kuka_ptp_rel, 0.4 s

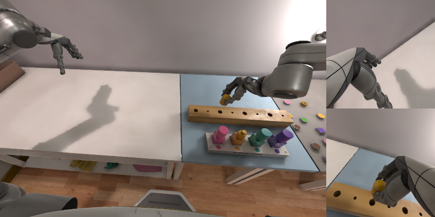R joints 105 84 -113 124 -122 39 -84, 549 -243 132, 6 32 -95, 99 -15 1, 27, tips 15 28 134, 25 71 136, 6 72 135, -11 46 60. L joints 34 78 -14 118 68 -82 41, 608 440 235, 0 0 -100, -100 0 0, 104, tips 9 10 133, 25 -112 135, 6 -113 135, -11 -113 131. Torso joints 625. Base. Camera 131 6 538, 64 5 -77, 7 -100 0

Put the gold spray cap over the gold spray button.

R: PTP_REL {A1 4.26, A2 17.59, A3 -6.80, A4 7.72, A5 15.81, A6 -6.59, A7 -33.30}
R: GRIP(12.3)
R: SET_thumb({thumb_x -1.0, thumb_y 0.0, thumb_z 0.0})
L: PTP_REL {A1 0.01, A2 -0.12, A3 -0.14, A4 -0.07, A5 -0.14, A6 0.04, A7 -0.01}
SET_torso({t1 0.9})
